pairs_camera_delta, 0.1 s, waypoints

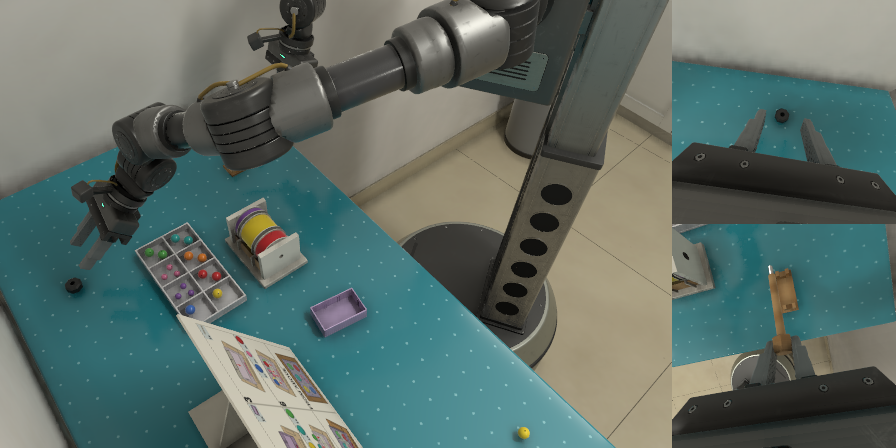R -113 -256 1220, -24 75 61, -61 -61 50, 22. L -448 48 1027, -64 72 28, -51 -66 55, 49. Base. Camera 1692, 0 -64 -77

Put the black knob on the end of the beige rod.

R: position x=+0 y=+0 z=+0 grip=-21 | L: position x=-3 y=+4 z=+3 rotation rx=-0.1 ry=+0.2 rz=+0.2 grip=-1 | base forward=+0 left=+0 turn_left=+0.0
